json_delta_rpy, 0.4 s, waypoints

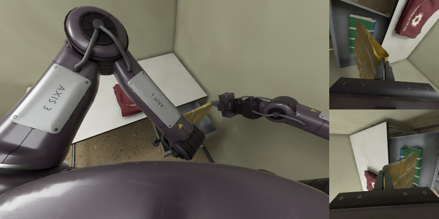R 484 -277 1066, 63 28 -72, -66 -29 -69, 3. L 382 -41 1066, 70 -4 -71, 62 54 57, 3. Base. Head 0 57. Camera 124 -4 1566, 54 0 -84, 0 -100 0

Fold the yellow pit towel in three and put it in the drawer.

{"right": {"position": {"x": -15.6, "y": -11.1, "z": -30.1}, "rotation": {"roll": -0.8, "pitch": 2.2, "yaw": 0.1}, "grip": 0.05}, "left": {"position": {"x": -17.2, "y": -11.2, "z": -29.4}, "rotation": {"roll": -1.2, "pitch": 1.8, "yaw": -1.0}, "grip": 0.05}, "base": {"forward": -0.2, "left": -0.8, "turn_left": 0.0}}
